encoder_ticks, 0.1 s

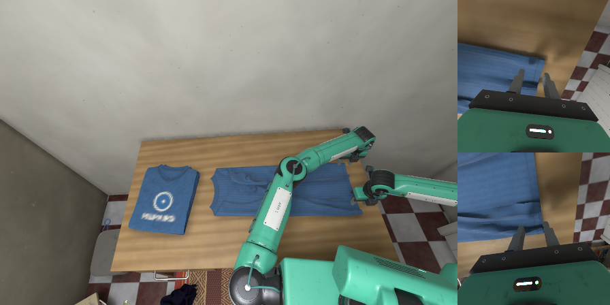R joints 102 54 -110 128 -91 77 67, 447 -224 62, 0 0 -100, 11 -99 0, 40. L joints 90 -18 -99 43 -84 84 66, 649 -201 61, 0 0 -100, 10 -99 0, 40. Torso joints 546. Base. Camera 57 242 1049, 53 11 -84, 9 -99 -8
3208,2659,793,3502,1011,2927,2806,40,3074,1848,926,2538,1096,3006,2800,40,546,0,0,2048

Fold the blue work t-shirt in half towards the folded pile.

3178,2651,781,3497,975,2907,2817,40,3052,1840,915,2522,1086,2988,2793,40,546,0,0,2048
